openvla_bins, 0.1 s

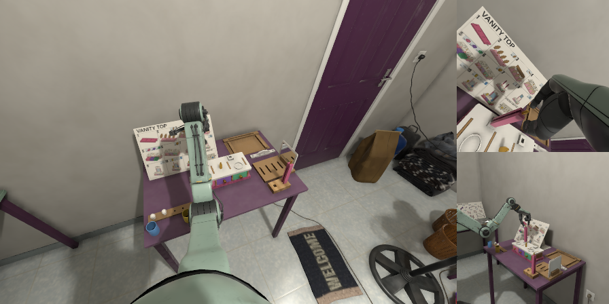R -121 -68 829, 22 62 75, -27 -70 66, 18, tips 19 30 149, 20 82 150, 8 52 87, -13 48 79. Base. Head -23 43. Camera 805, 0 -73 -69

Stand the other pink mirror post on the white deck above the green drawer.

144 131 128 127 123 130 40 128 128 128 128 128 128 128 128 128 128 128 128 128 128 128 128 128
